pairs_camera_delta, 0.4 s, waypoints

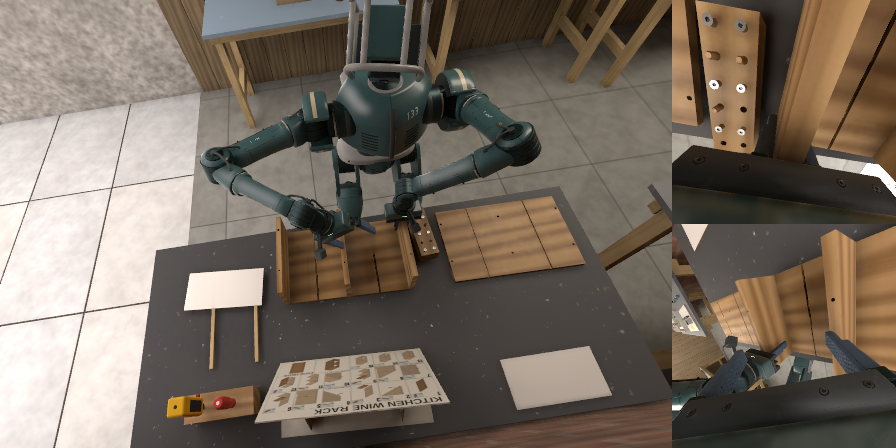R 57 40 1003, 68 31 67, -73 38 57, 110. L 217 7 1170, 8 48 87, -99 13 2, 20. Base. Camera 1105, -8 -48 -87

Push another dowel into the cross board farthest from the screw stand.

R: position x=+0 y=+0 z=+0 rotation rx=-0.1 ry=-0.2 rz=+0.1 grip=+1 | L: position x=+0 y=-2 z=-3 rotation rx=-0.1 ry=+0.2 rz=+0.1 grip=+16 | base forward=+0 left=-1 turn_left=+0.0
